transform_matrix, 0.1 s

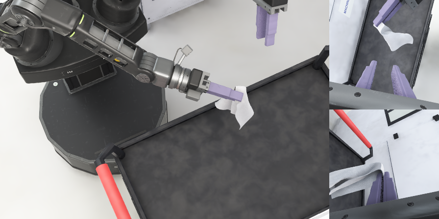R 591 313 1166, 63 74 -21, 26 4 96, 2. L 497 440 1246, 46 -22 -86, -88 -3 -47, 34. Camera 1101 -72 2539, -38 13 -92, 42 91 -5
right matrix: -0.726 0.265 0.635 0.591 0.666 0.043 0.744 0.313 0.169 0.963 -0.208 1.166; gripper: 0.002
left matrix: -0.076 -0.884 0.462 0.497 -0.975 -0.031 -0.219 0.440 0.208 -0.467 -0.859 1.246; gripper: 0.034

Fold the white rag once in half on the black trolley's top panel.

right matrix: -0.721 0.160 0.674 0.596 0.691 0.227 0.686 0.308 -0.043 0.961 -0.274 1.172; gripper: 0.000
left matrix: 0.008 -0.890 0.456 0.502 -0.950 -0.148 -0.273 0.446 0.311 -0.432 -0.847 1.224; gripper: 0.031
